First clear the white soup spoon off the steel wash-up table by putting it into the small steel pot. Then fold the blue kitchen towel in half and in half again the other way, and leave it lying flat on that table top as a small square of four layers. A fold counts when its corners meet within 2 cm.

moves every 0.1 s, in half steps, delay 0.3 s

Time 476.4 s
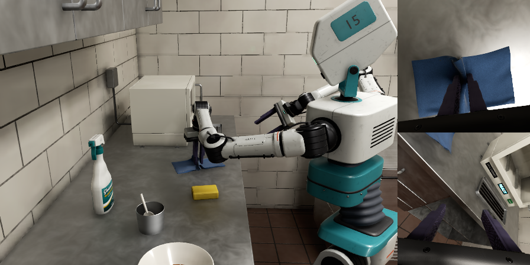C519 R574639663428562531475436573080e690574663 L500662620494598517594500533016e518612537

L500506498500500500495
hold
hold
hold
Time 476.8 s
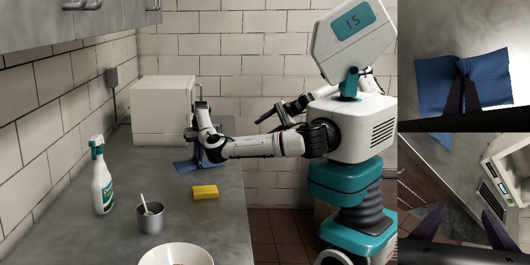C519 R574639663428562531475436573080e690574663 L500662620494598517594500533003e518612537

L498480498
L498454498
L500436502
L502432500500500498500
L500428500501498496500
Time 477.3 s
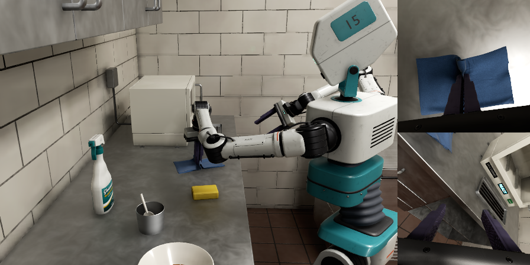C519 R574639663428563531475436573080e690574663 L500659620494598517594500533003e517610537

L498424500503496493500
L500424500502490489500
L500428498504482487500
L498446498508470487500
